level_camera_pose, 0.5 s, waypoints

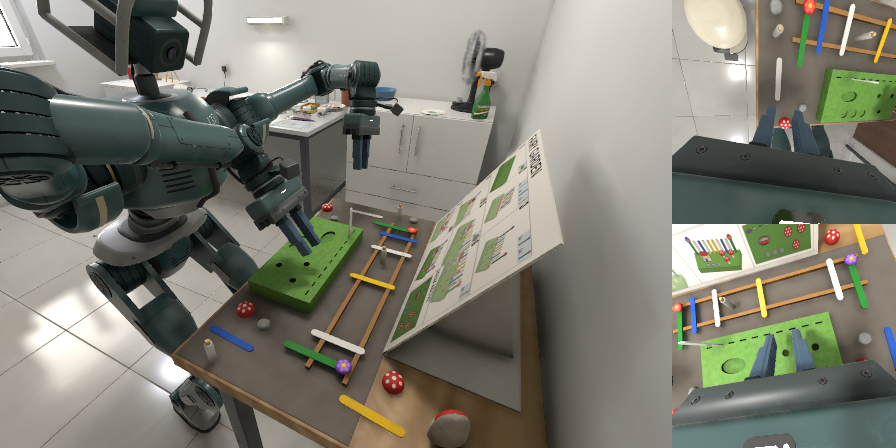R -49 344 468, 54 80 -25, -44 1 -90, 23. L 64 301 756, -1 96 -27, -54 -24 -81, 24. Base. Camera 432, 0 54 84, 100 0 0
R488586367554580475456501410023 L516575439499596473446476419024 B500500500

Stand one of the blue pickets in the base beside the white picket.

R470592339499600502453501412023
